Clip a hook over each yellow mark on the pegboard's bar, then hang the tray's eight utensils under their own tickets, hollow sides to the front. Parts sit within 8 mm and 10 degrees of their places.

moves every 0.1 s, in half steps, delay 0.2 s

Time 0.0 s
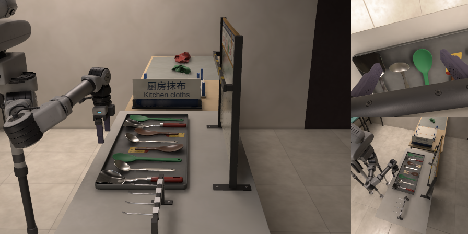C520 R431644594500600500504500600110e387607518

hold
B505501500
B516504500
B527507500
B528507500
B518505500
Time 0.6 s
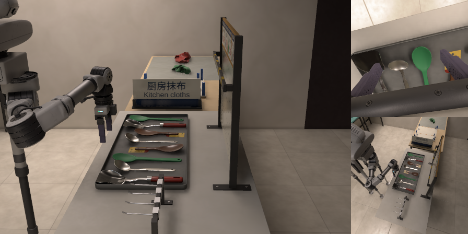C520 R436644595500600500504500600110e392607519

hold
hold
hold
hold
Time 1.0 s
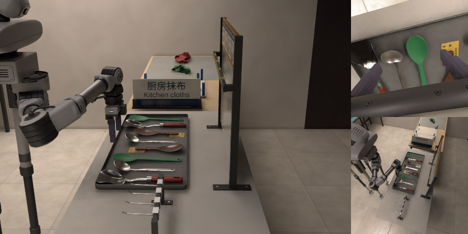C520 R441644596500600499504501600110e397607520

hold
hold
R506496483501518494460e466468489
R515490465501540488460e441456481
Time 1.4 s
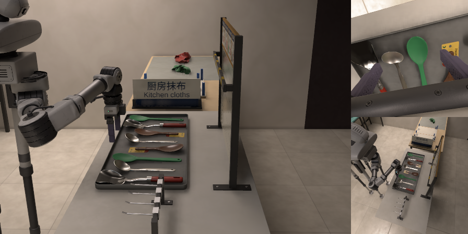C520 R441644596500600500504501600110e397607520

R522486444503560480460e423470479
R527484435506572477460e419490480
R531486427510578476460e416506481
R531486425512580476460
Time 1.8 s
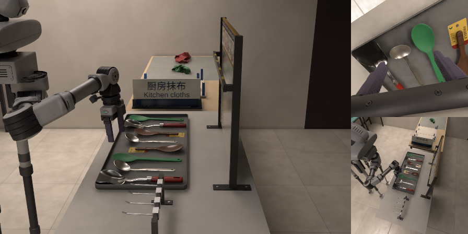C520 R445642586511599500540496591074e383601517

R531488425517580475464
R531490425518578476500
R531494425523576475500
R533496426525576475500
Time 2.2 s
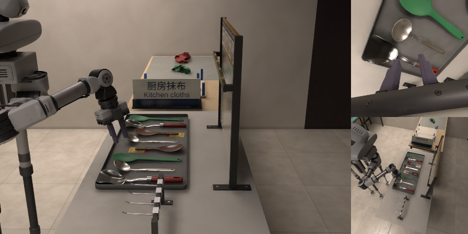C520 R451640571528596499580477555026e368604514

R533498426529576474500
R533498426531574475500
R531500425535572474500
R533502426537570474500
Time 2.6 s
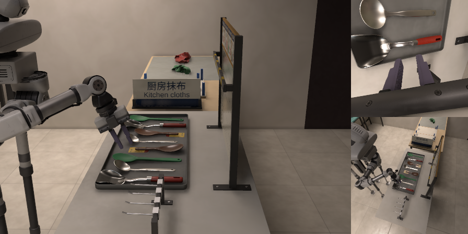C520 R458639556544590498590456501026e357612514

R533506426539568475500
R533508426544566474500
R533510426546566472500
R533510428550564473500
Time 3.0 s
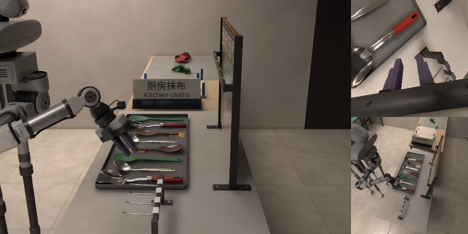C520 R464640541558581498569449448026e350624516

R534512428552560474500
R535514426554558474500
R535518426554556474500
R532518430554552474500
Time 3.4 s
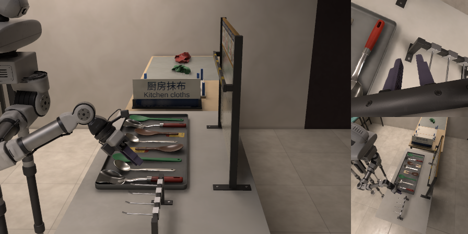C520 R471642526571570497529467410026e348639520

R527516443547540479500
R518512459535528484500
R510508478519514490500
hold
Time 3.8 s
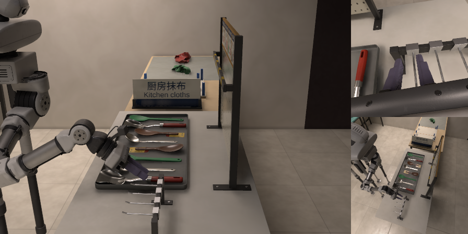C520 R477646515580560497498497400026e350651524

R500500500500502500500
hold
hold
hold
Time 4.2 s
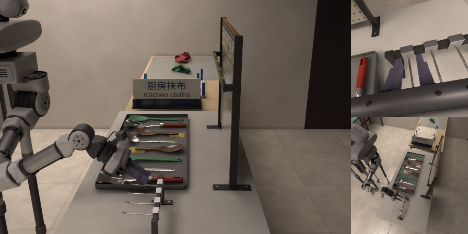C520 R477646514581559496495500400026e350652525

R506510500
R512522501
R516530504
R514530503
R514528501
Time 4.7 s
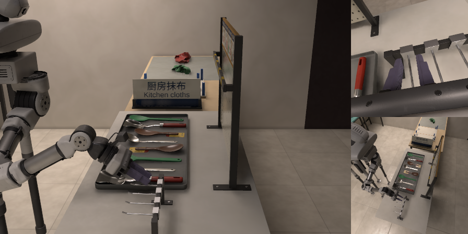C520 R479649514581559496495500400026e351654526

R512524501500500500474
R508518502
hold
R500502500
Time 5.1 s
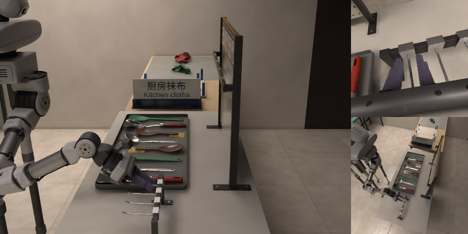C520 R482654514581559496495500400026e352656527

hold
hold
hold
hold
R500472500
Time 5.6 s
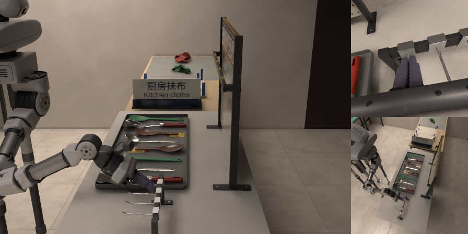C520 R482655514581559496495500400003e352657527

R501440502
R504412516
R510406535
R518414568
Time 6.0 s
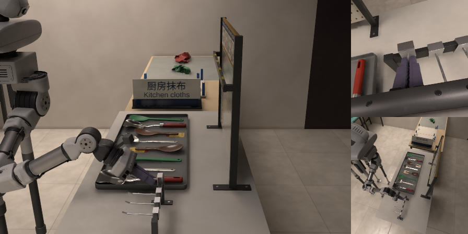C520 R482645515581559496495500400003e354651523

R527424598
R531432615
R530434617
R530438619
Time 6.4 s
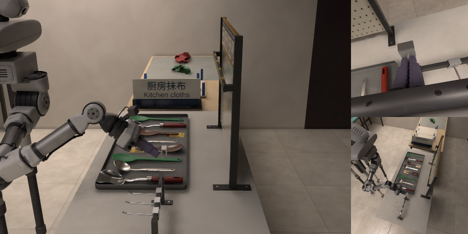C520 R487629533581559496495500400003e363640519

R530436619
R532438619
R530436617
R530438617500498502500
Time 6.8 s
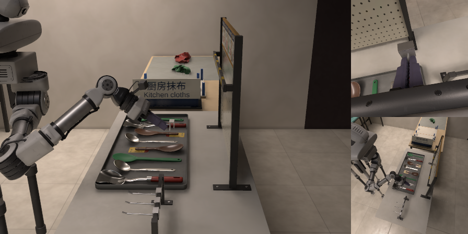C520 R493616557581559496495500400003e381628517

R530436619
R532438619
R532440619
R532442619502500500500
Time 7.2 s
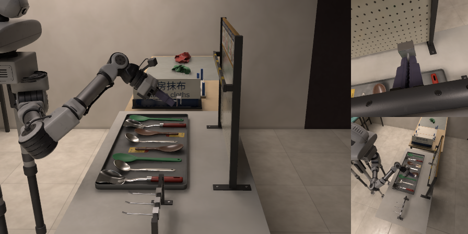C520 R499603581580560496495499400003e402612522

R533446622
R535450624
R534456626
R534458626
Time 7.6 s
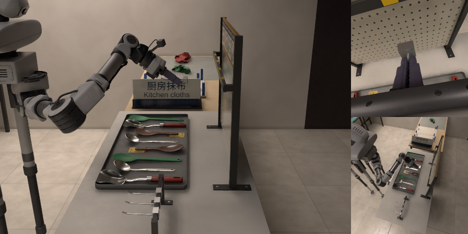C520 R506592605579561496495500400003e421597536

R536460627500500500500
R538464627
R538468627
R538472627
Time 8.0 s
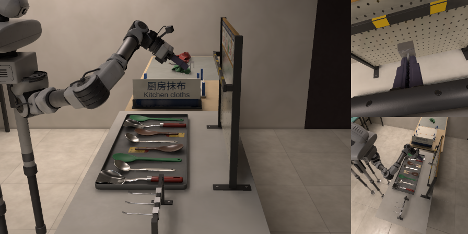C520 R513584631579561496495500400003e436585557

R538476627
R538476627500500500500
R538478619
R530482596
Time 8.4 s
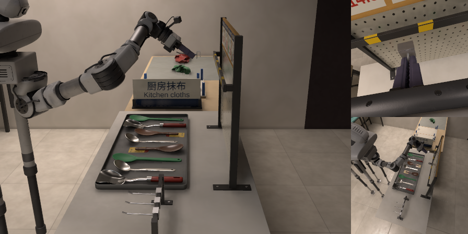C520 R521579657579561496495500400003e444578581

R520488567500498500500
R512494534
hold
hold
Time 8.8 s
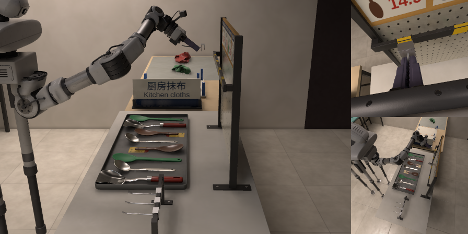C520 R525576672578562496495500400003e446575598

hold
hold
R523504500
R546508499
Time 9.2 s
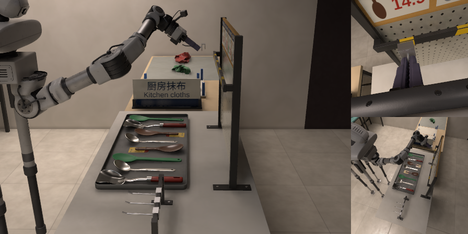C520 R526576672579562496495500400003e446575598

R560514499
R558518500
R541524500
R520530501
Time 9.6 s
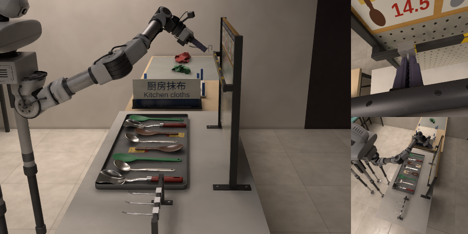C520 R536578672578562496495500400003e447577602

R504528499
R500524500500500500511
R500516500
hold
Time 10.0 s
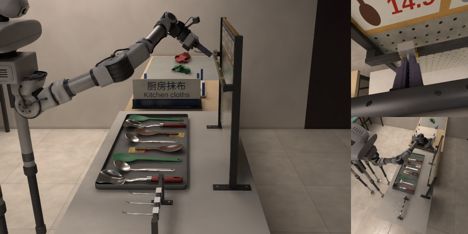C520 R539583672579561496495500400003e448580602

hold
R500508500
hold
hold
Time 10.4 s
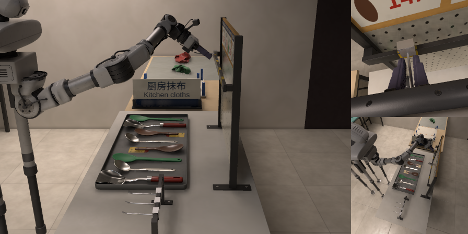C520 R539585672579562496495500400014e449581601

hold
hold
R500470500
R502444500
R516438500
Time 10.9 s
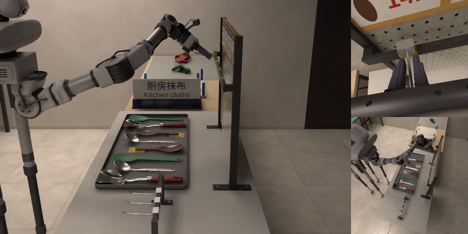C520 R538585672578562496495500400014e448580602

R531458500
R535488499
R525514498
R513530499
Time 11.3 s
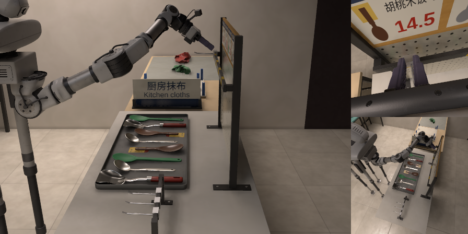C520 R543574672578562497496500400014e447576609

R506534500
R506544500
R508550500
hold
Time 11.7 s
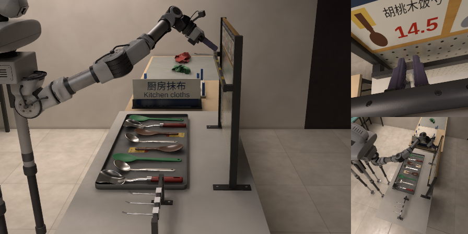C520 R544578672579561497496500400014e448578608

R504532499
Re506518501
hold
hold
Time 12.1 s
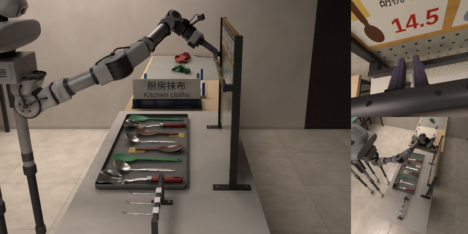C520 R544580672580560497496500400014e448580606

hold
R506504500
R503480495499502506512
R489462468
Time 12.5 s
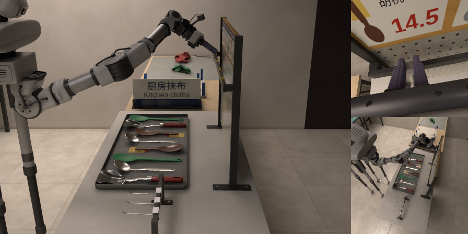C520 R545580672580560497496500400014e448580607

R469454436
R459470401
R457492384
R455504375
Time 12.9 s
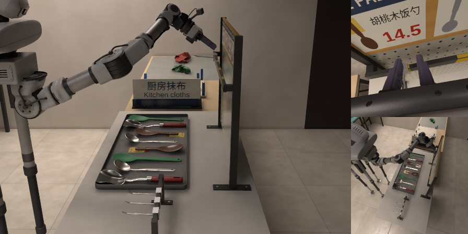C520 R540572660579561496495500400026e446576597

R449502374
R449506374e463522375
R451512376e459530383
R453524377
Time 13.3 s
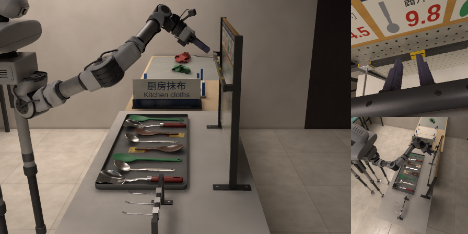C520 R530573635579561496495500400026e440578570

R454534379
R455550384
R456560388
R457568390
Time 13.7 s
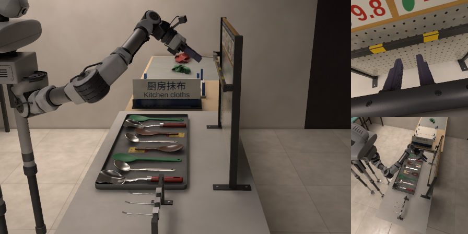C520 R521579611579561496495500400026e430586548

R459568391500500500500
R459568393
R459568393
R457570392500500500500
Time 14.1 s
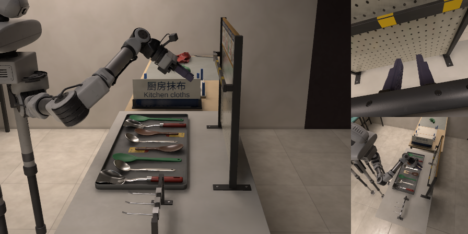C520 R513592589580561496495500400026e415600531

R459570393
R459570393
R458568395500500500500e410582471
R459568393e406582479
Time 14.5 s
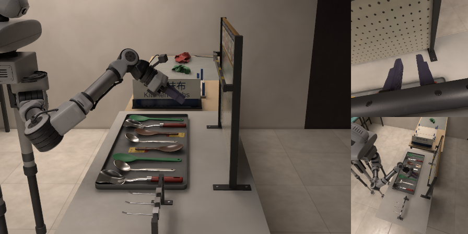C520 R504607567580560496495500400026e396615520

R459568393
R459568393500500500500
R456568394
R457570392
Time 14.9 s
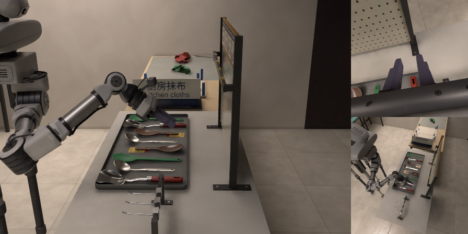C520 R496620546580560496495500400026e377631517

R459568393
R459568393
R459568393
R458568395500502498500
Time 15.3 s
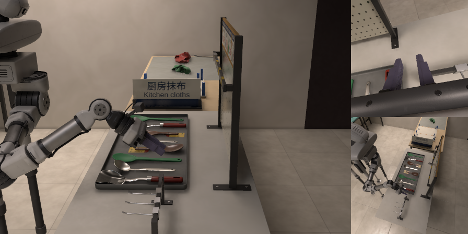C520 R487634524580560497496500400026e361643519

R461564402
R470550422
R479534445498500500500
R488518472
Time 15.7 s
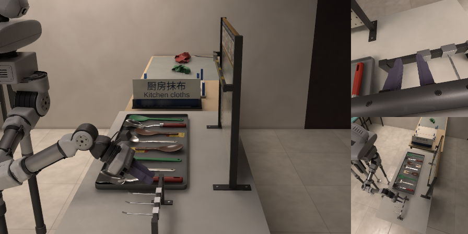C520 R480646505581559496495501400026e352650524

R495508488
hold
hold
hold
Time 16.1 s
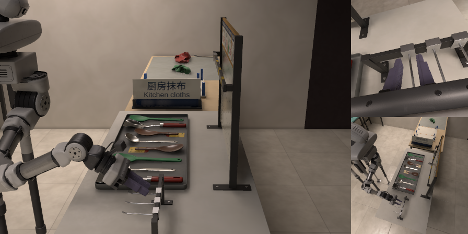C520 R478649501581558496495500400026e351652524

R508510502
R514522501
R516528500
R513524499500500500474
R506516500
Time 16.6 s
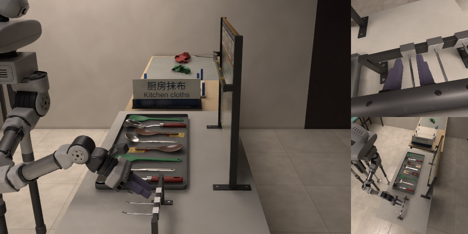C520 R480652501581559496495500400026e352653525

R504510501
hold
hold
hold
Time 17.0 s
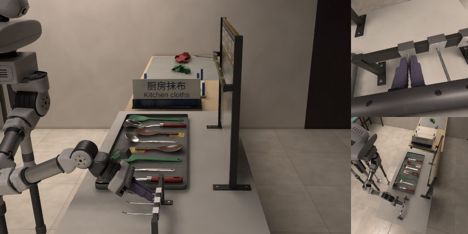C520 R481655501581558496495500400003e353654525

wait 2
R500472500
R501444502
R505416512
R510408527
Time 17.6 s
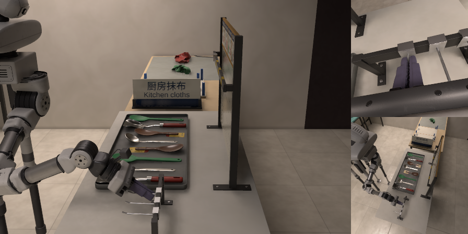C520 R481651501581559496495500400003e353651524

R518410560
R527418589
R531426607
R532430611
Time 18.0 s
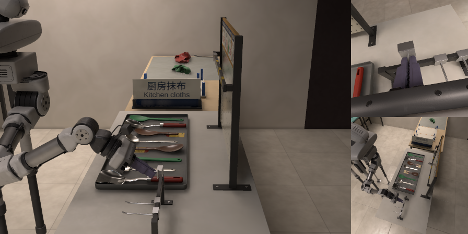C520 R484634510581559496495500400003e358641519

R532432611502500500500
R532432611
R532432611
R532432611500498500500
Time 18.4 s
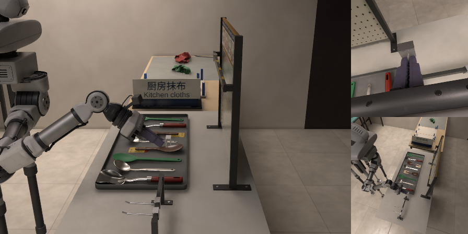C520 R490620532580559496495500400003e369630516

R532432611
R534432612
R533436614500500502500
R535440614
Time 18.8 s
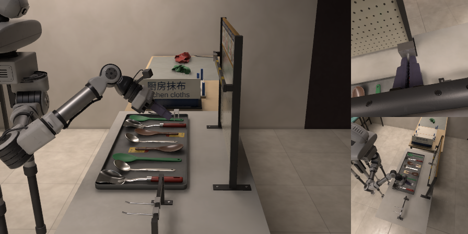C520 R497606554580560496495500400003e386616517

R535444616
R537446616
R536450618
R538454619
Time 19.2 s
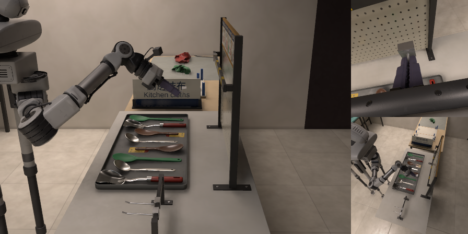C520 R504594578580560496495500400003e404601524

R540460619
R540462621
R539466623500500502500
R541470624
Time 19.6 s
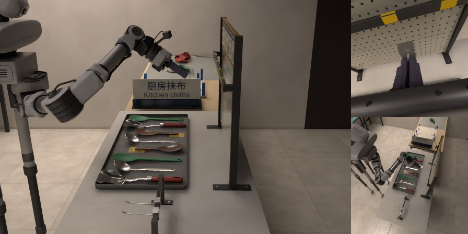C520 R512585602580560496495500400003e421588539

R542472620
R538476613
R529480590
R521486563
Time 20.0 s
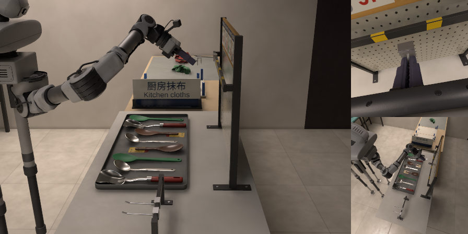C520 R520579626579562495495499400003e435579559

R513492530
hold
R500500500
hold
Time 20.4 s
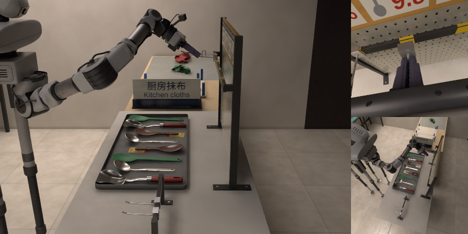C520 R524576638579561496495499400003e438576567

hold
R523502498
R547506495
R561510497
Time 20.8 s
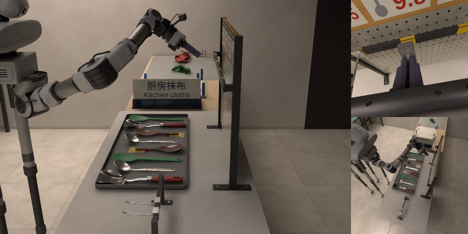C520 R524577638579561496495500400003e438576567

R560512499
R542520498
R519528499
R504528499
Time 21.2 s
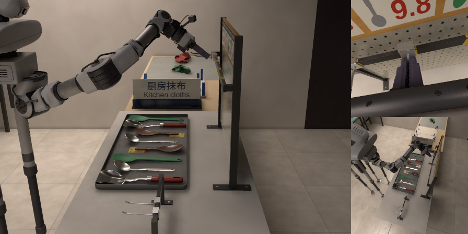C520 R536579637579562496495500400003e441579572

R500524498500500500511
R500514500
R498512500
hold
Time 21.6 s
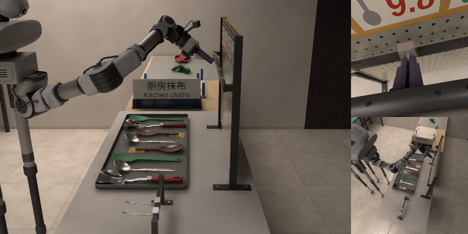C520 R537583637579561496495500400003e442581571

hold
hold
hold
hold
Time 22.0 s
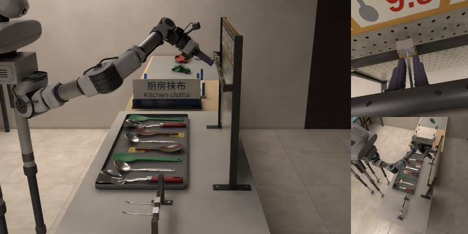C520 R537585637579561496495500400014e442581570

hold
R500472500
R504446501
R516438500
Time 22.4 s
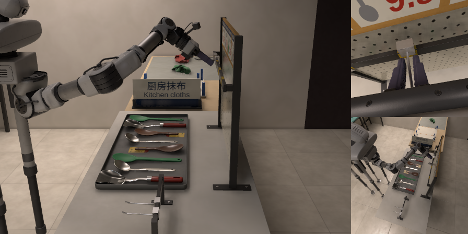C520 R537585637579561496495500400014e442581571

R531458500
R535490499
R527516499
R515530498
